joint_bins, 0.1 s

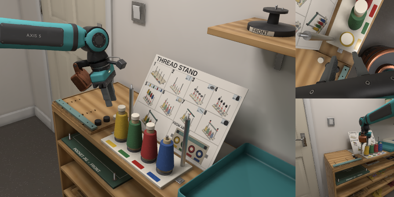R joints 26 -10 111 -11 69 -132, 517 -265 160, 8 -25 -97, -94 -33 1, 37. Camera -221 -841 648, 77 44 -46, 52 -86 4

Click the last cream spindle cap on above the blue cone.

121 133 130 123 121 139 85
